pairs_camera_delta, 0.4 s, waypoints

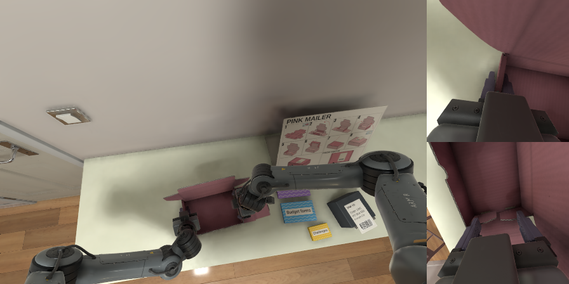R 103 257 813, -10 39 92, -22 -91 36, 81. L -122 297 849, -19 -17 97, 96 -22 16, 16. Base. Head -12 68. Camera 928, 0 -38 -92

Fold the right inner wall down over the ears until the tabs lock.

R: position x=+1 y=+5 z=+3 rotation rx=-0.7 ry=-0.2 rz=-0.1 grip=+1 | L: position x=-6 y=+6 z=+14 rotation rx=+0.7 ry=-2.1 rz=+0.2 grip=-3 | base forward=+0 left=+0 turn_left=+0.0
